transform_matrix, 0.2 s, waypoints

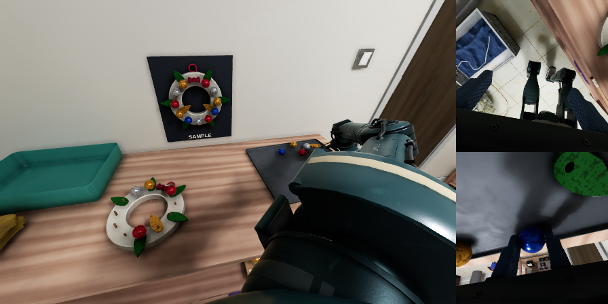R 53 -879 24, -29 -37 -88, 79 -62 1, 35. L 362 206 346, 0 0 -100, 0 -100 0, 110. Base. Head -50 35. Camera 86 -68 504, 53 -63 -57, -77 -64 0
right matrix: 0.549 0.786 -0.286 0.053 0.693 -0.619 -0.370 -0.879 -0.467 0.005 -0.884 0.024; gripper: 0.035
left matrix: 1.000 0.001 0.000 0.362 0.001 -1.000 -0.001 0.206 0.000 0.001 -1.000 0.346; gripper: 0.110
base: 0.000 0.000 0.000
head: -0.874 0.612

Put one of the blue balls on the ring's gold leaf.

right matrix: 0.550 0.785 -0.285 0.053 0.693 -0.619 -0.369 -0.878 -0.466 0.005 -0.885 0.038; gripper: 0.027
